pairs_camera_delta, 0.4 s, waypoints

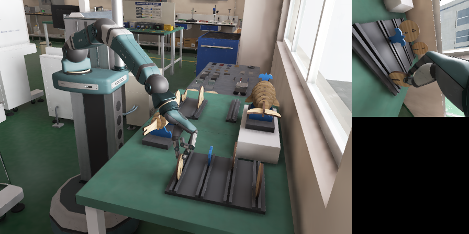R 17 118 865, -16 98 -10, 96 13 -24, 0, tips 15 38 125, 16 54 126, 7 44 71. Base. Camera 541, 3 -92 -40

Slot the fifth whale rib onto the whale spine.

position x=+1 y=-28 z=-12 rotation rx=+0.3 ry=-0.4 rz=+0.0 thumb thumb_x=+1 thumb_y=+10 thumb_z=-3 index index_x=+1 index_y=-9 index_z=-3 middle middle_x=+0 middle_y=+0 middle_z=-5 | base forward=+0 left=+0 turn_left=-0.1
